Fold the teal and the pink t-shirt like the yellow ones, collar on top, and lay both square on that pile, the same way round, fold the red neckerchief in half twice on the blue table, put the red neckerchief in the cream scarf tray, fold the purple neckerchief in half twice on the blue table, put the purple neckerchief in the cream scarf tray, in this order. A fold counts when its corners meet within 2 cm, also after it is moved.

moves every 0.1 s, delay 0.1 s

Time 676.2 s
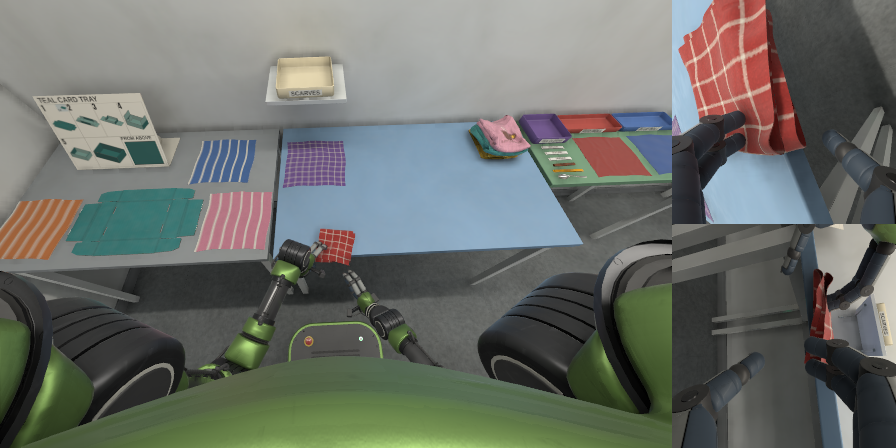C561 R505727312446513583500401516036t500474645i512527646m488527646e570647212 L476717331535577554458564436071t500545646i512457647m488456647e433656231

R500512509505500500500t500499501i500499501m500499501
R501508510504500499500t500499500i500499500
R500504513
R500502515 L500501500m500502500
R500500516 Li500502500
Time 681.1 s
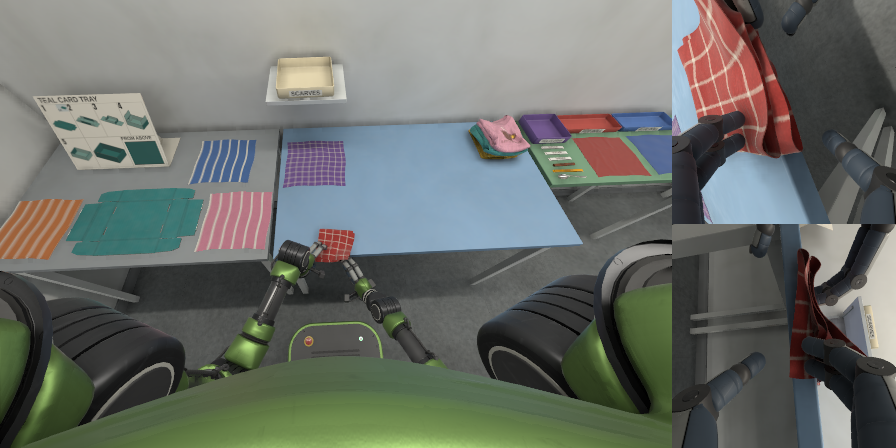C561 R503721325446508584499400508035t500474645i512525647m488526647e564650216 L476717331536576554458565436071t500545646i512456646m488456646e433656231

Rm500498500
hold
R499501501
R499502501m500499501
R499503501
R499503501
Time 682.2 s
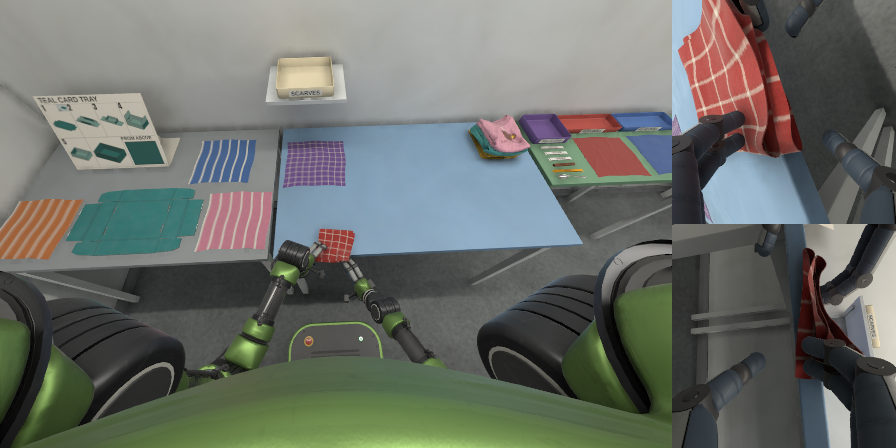C561 R502723325446508584499400509034t500474645i512525647m488525647e563650217 L476717331536576554458565437072t500545646i512456647m488456647e433656231

R499504502
R499504502
R498504502
R498503501
R498503501
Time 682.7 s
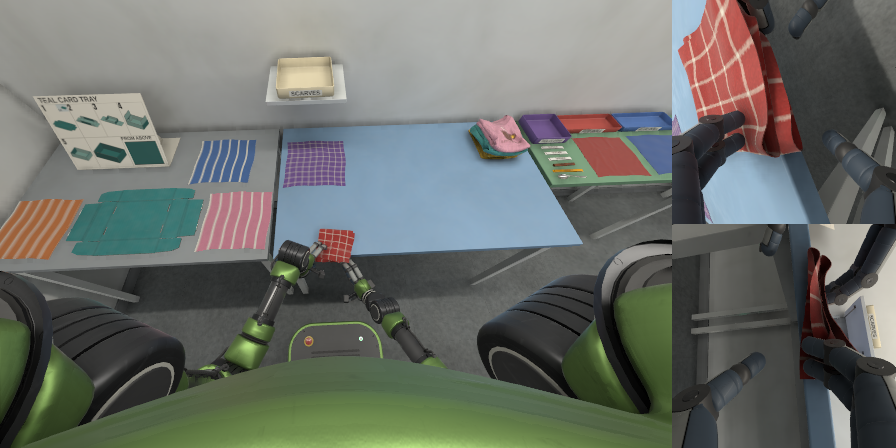C561 R502724325446507584499400508034t500474645i512525647m488525647e563651218 L476717331536576554458565437072t500545646i512456647m488456647e433656231

hold
hold
Li500502500
hold
Lm500503500
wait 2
R500500500
R500500498 Li500501500
R501499496
R501499494
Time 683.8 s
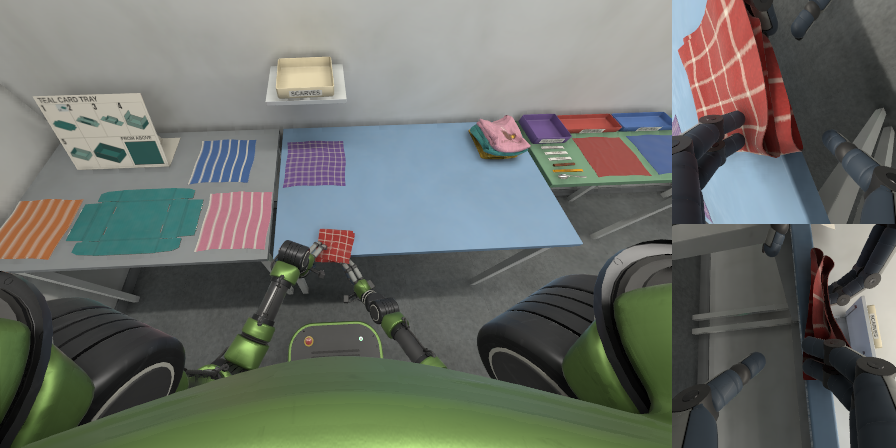C561 R502725324446508584499400509034t500474645i512525647m488524647e563651218 L476717331536576554458565437072t500545646i512456647m488456647e433656231

R501498493m500501500
R501498493
R501496493
R501495493
R501493494
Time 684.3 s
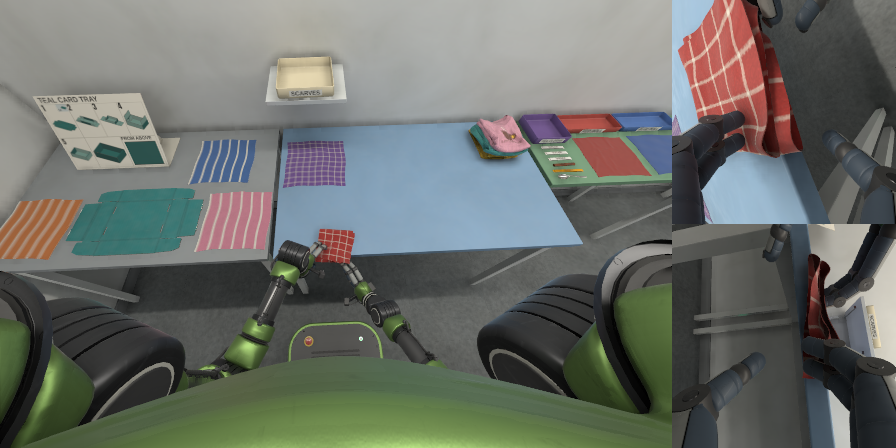C561 R503724322446508584499400509034t500474645i512525647m488525647e565650216 L476717331536576554458565437072t500545646i512456646m488456646e433656231

R501492495
R501492496
R501492497
R501492498
R501492499
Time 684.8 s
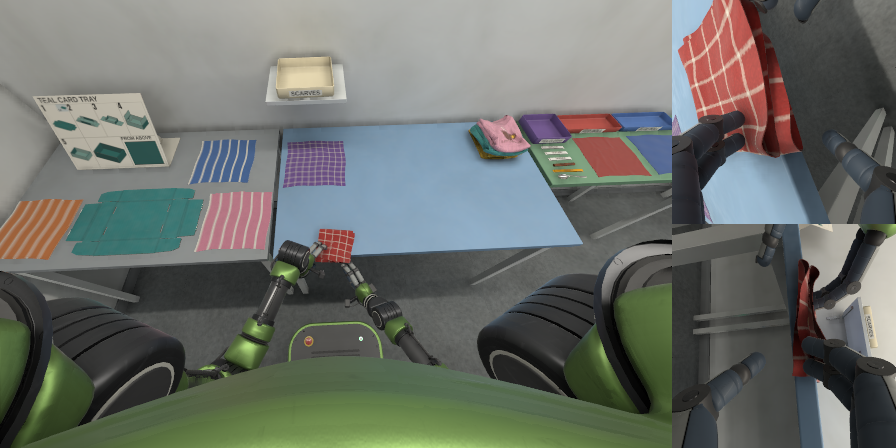C561 R503721320446508584499400509034t500474645i512525647m488525647e567649214 L476717331536576554458565437072t500545646i512456646m488456646e433656231

R501493499
R501493499
hold
Li500502501
hold
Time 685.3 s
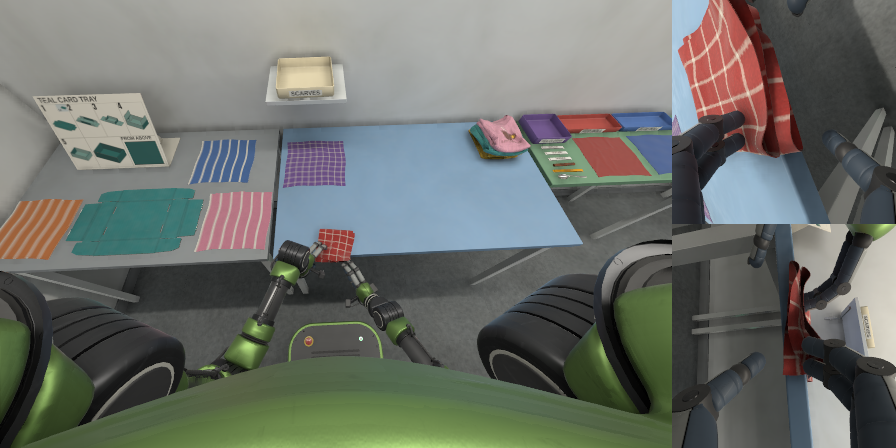C561 R504718320446508584499400509034t500474645i512525647m488525647e567648212 L476717331536576554458565437072t500545646i512456646m488456646e433656231

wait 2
Li500502500
hold
Lm500503501
R500500498
R500501495
R501501492499500500500
R501501491 Lm500503500
R502501491498500500500
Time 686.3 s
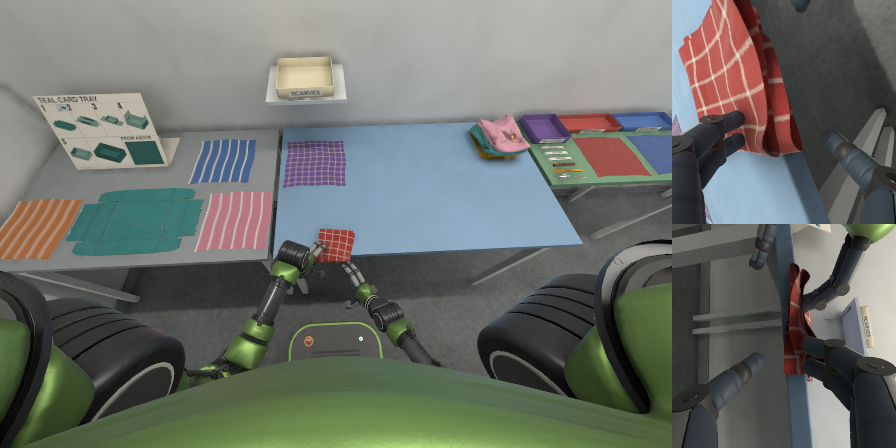C561 R504719318446508584499400509034t500474645i512525647m488525647e568648212 L476717331536576554458565437072t500545646i512456647m488456647e433656231

R502500491
R502500491498500500500 Li500502499
R502500492497500500500
R502499492496500500500
R502498493495500500500 Lm500503500
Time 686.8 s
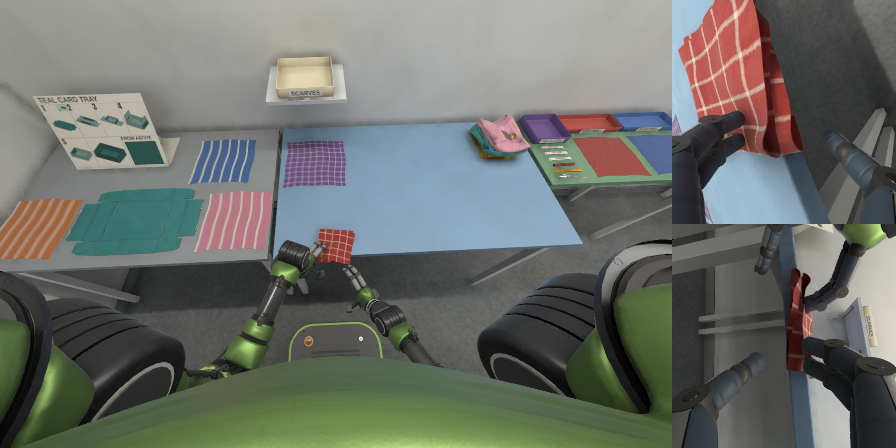C561 R505719315446511583499401512034t500474645i512525647m488525647e570646210 L476717331536576554458565437072t500545646i512456646m488456647e433656231

R503494493494500500500
R503491493492500500500
R503486494490500500500
R503483494489500500500 Lm500503500
R504480494487500499500 Li500501501
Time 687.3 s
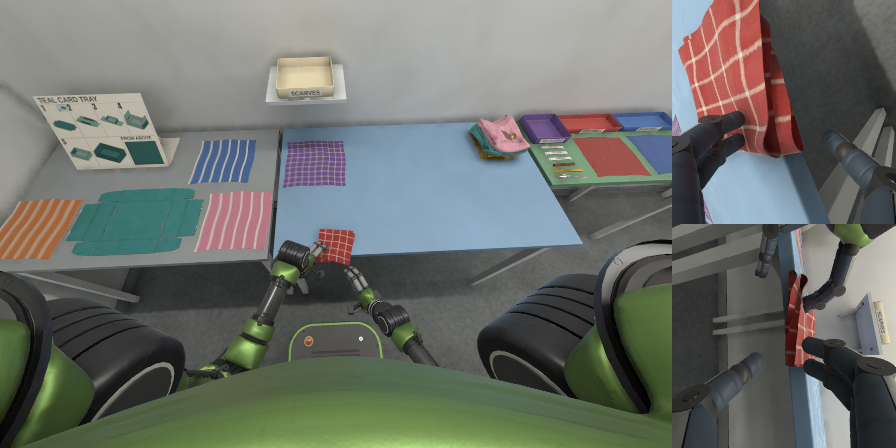C561 R506716312446519582499402522034t500474645i512525647m488525647e571644206 L476717331536576554458565437072t500545646i512456646m488456647e433656231

R504479495486500499500
R505479497486500499500
R505480500485500500500t500501500m500499500
R505480505485500500500 Li500502500
R505479511484500500500
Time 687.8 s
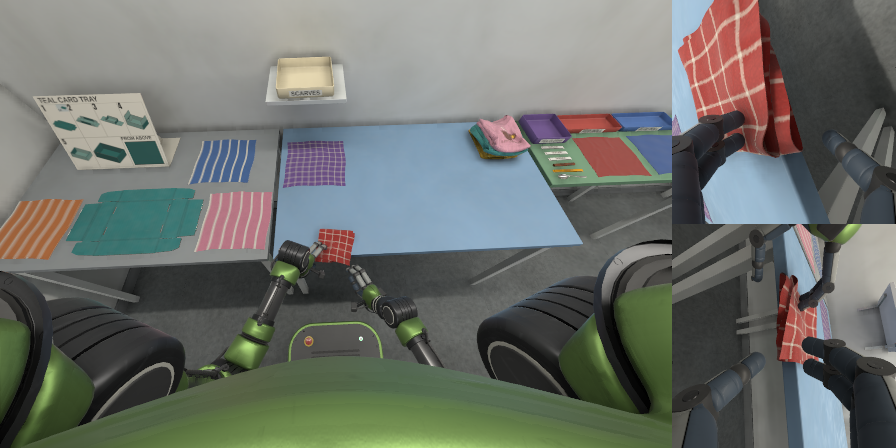C561 R508709311446535577498408540034t500474645i512525647m488525647e568642201 L476717331536576554458565437072t500545646i512456647m488456647e433656231

R506479518484500500500i500499500
R507480524484500500500m500499500
R507481529485500500500
R507483532486499499500
R506486534486499499500t500504499i500497499m500497499
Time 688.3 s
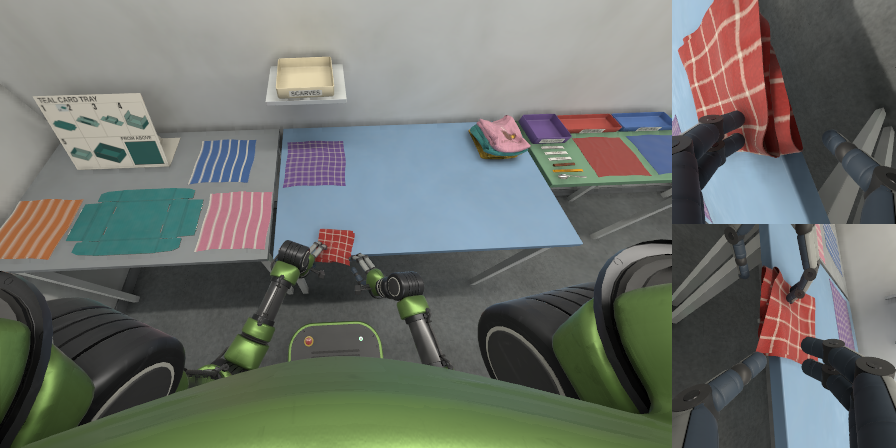C561 R510701319446550568499419558032t500475645i512524646m488524647e557647206 L476717331536576554458565436072t500545646i512456647m488456647e433656231

R506489534487500499500t500500501i500500501m500499500
R505492532488500500500t500501500i500499500
R504495530489500500500m500501500
R503498529490500500500 L500502499
R502499528491500499500
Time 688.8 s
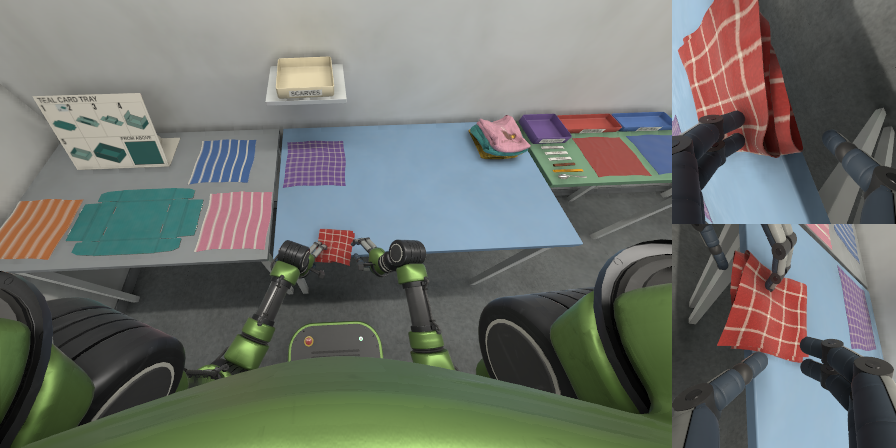C561 R512698331446561559498429571030t500476645i512523647m488523647e551654223 L476717331536576554458565437072t500545646i512456647m488456647e433656231

R501501528491500499500 Lm500504500
R501502527492500499500
R501503527493500500500
R501504526493500500500
R501505526494500500500
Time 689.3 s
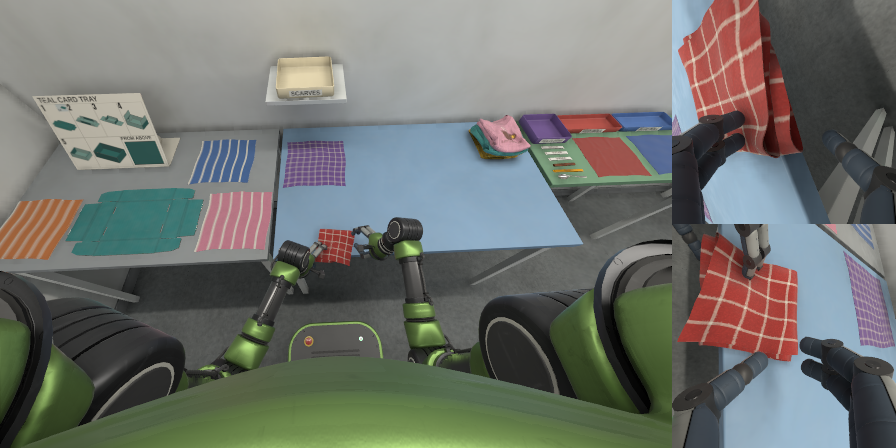C561 R513699341447567552497438578030t500476645i512523646m488523646e549657239 L476717331536576554458565437072t500545646i512456647m488456646e433656231

R501506525494500500500
R500507524494500499500
R500507523494500499500
R500505516
R500503509
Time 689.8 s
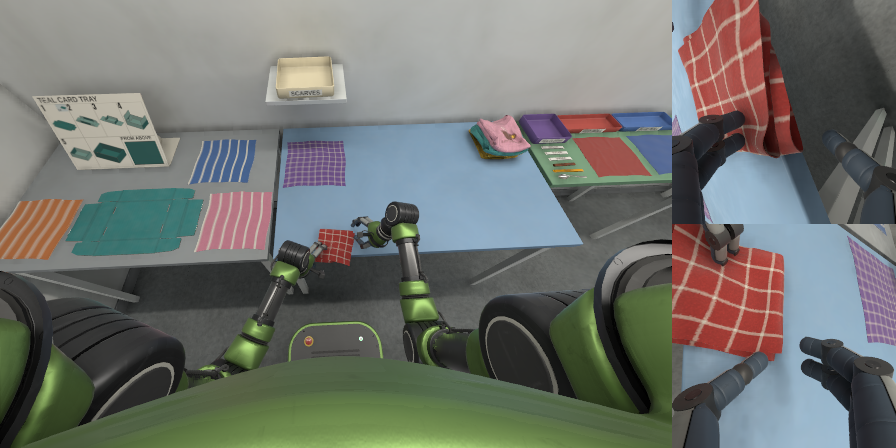C561 R513702351447571546497444583030t500476645i512523646m488523646e548657253 L476717331536576554458565437072t500545646i512456647m488456646e433656231

hold
Lm500503500
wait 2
R499501501
R499502502
R498503504
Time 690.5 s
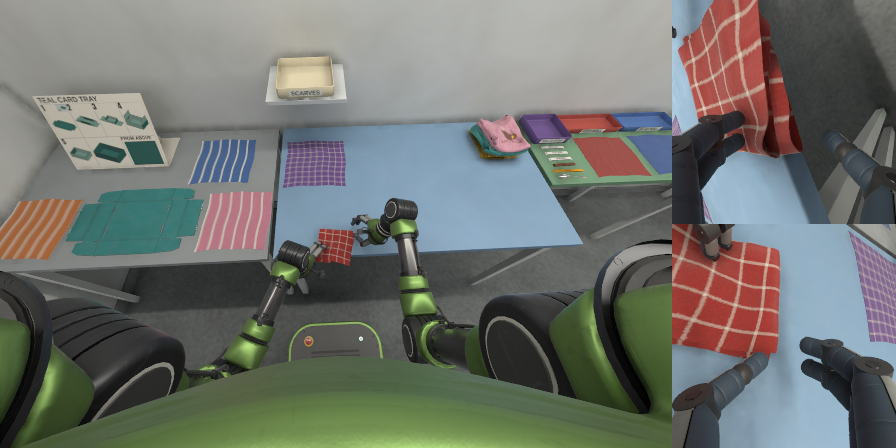C561 R513702352447572545497446584030t500476645i512523646m488523646e547657256 L476717330536576554458565437072t500545646i512456647m488456646e433656231

R498504504
R498504504
R498505503 Lm500504501
R499504503
R499504502
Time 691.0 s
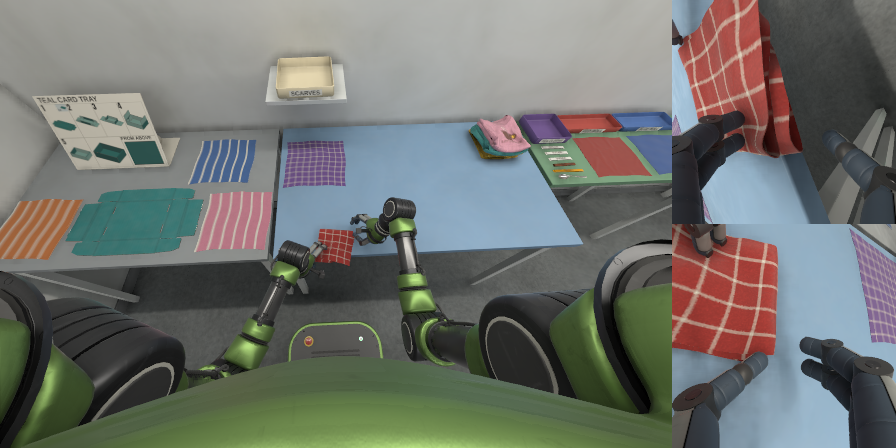C561 R512704354447572545497446584030t500476645i512523646m488523646e547657258 L476717330536576554458565437072t500545646i512456647m488456646e433656231

R500504501
R500504500
R500504500 Li500502500
R500504499
R500503499 Lm500504500
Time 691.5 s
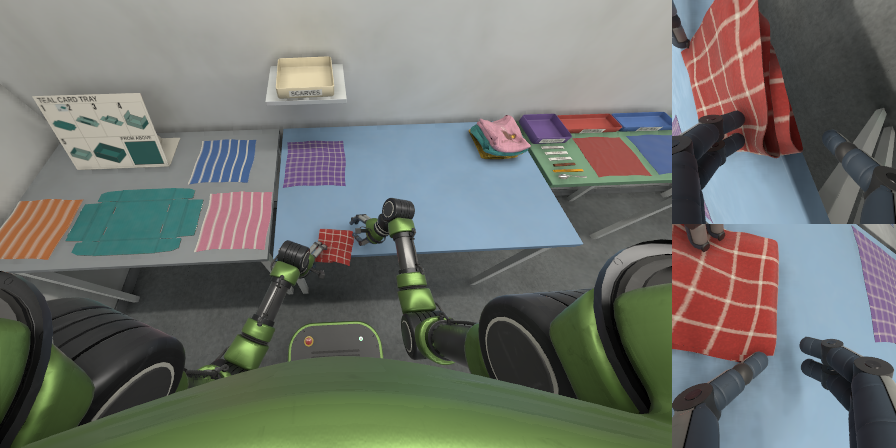C561 R512706355447572545497446584030t500476645i512523646m488523646e547657259 L476717330536576554458565437072t500545646i512456647m488456647e433656231

R500503499
Rt500499500
hold
Rt500498501
Rt500497501
hold
Rt500496501
hold
R500501500
R500501501t500496502
R500501502t500495502
